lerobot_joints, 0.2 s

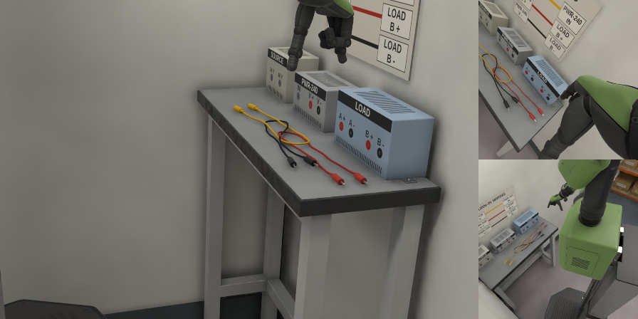R joints -53 89 82 8 89, 351 -562 242, 0 0 -100, 100 0 0, 71, tips 15 -12 123, 16 105 124, 6 43 76, -10 39 68. Torso joints 945. Base. Camera -409 -1292 460, 59 72 -36, 78 -62 4
{"j1.pos": -53.0, "j2.pos": 88.7, "j3.pos": 82.1, "j4.pos": 7.9, "j5.pos": 88.7, "grip.pos": 74, "thumb_x.pos": 15.2, "thumb_y.pos": -11.9, "thumb_z.pos": 123.1, "index_x.pos": 15.5, "index_y.pos": 104.8, "index_z.pos": 124.0, "middle_x.pos": 5.9, "middle_y.pos": 43.4, "middle_z.pos": 76.0, "ring_x.pos": -10.1, "ring_y.pos": 39.4, "ring_z.pos": 68.0, "t1.pos": 945.0, "forward.pos": 0.0, "left.pos": 0.0, "turn_left.pos": 0.0}

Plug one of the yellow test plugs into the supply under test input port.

{"j1.pos": -48.2, "j2.pos": 81.5, "j3.pos": 84.0, "j4.pos": 1.6, "j5.pos": 84.4, "grip.pos": 57, "thumb_x.pos": 15.2, "thumb_y.pos": 1.1, "thumb_z.pos": 124.1, "index_x.pos": 15.5, "index_y.pos": 92.8, "index_z.pos": 125.0, "middle_x.pos": 5.9, "middle_y.pos": 43.7, "middle_z.pos": 74.2, "ring_x.pos": -10.2, "ring_y.pos": 39.9, "ring_z.pos": 66.3, "t1.pos": 944.9, "forward.pos": 0.0, "left.pos": 0.0, "turn_left.pos": 0.0}
